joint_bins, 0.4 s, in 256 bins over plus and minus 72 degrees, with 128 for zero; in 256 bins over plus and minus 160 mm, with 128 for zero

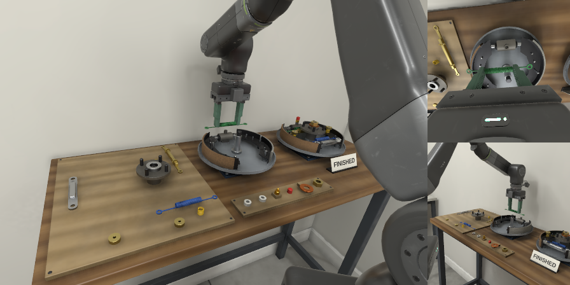R joints -35 48 67 0 65 0, 582 281 113, -1 0 -100, 57 -82 0, 63. Torso joints 495. Base. Camera -142 242 386, 90 9 -43, 15 -99 9

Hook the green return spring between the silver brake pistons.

131 135 126 128 123 125 123 128 128 128 128
